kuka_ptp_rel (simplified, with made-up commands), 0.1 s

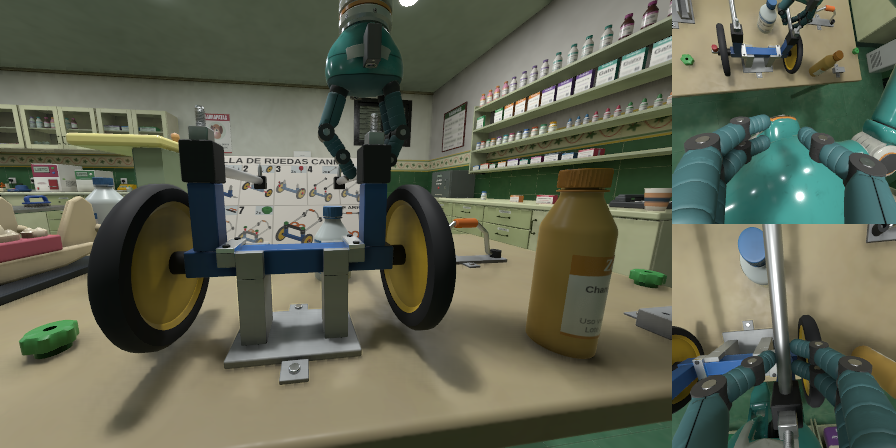R joints 118 51 -79 90 -71 94 -23, 485 -86 1103, 5 -1 -100, -4 -100 1, 13, tips 0 -16 145, 12 13 146, -12 14 146. L joints 134 65 -29 121 -45 101 13, 183 81 1335, 33 -39 -86, -22 -92 33, 26, tips 0 22 145, 12 -21 146, -12 -21 146. Torso joints 466. Base. Head -8 9. Camera 199 -13 1074, 98 -14 -15, -14 -99 0

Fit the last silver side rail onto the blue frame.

R: GRIP(18.3)
R: SET_thumb({thumb_x 0.0, thumb_y -0.9, thumb_z 0.0})
R: SET_index({index_x 0.0, index_y 2.0, index_z 0.1})
R: SET_middle({middle_x 0.0, middle_y 1.9, middle_z 0.0})
L: GRIP(26.6)
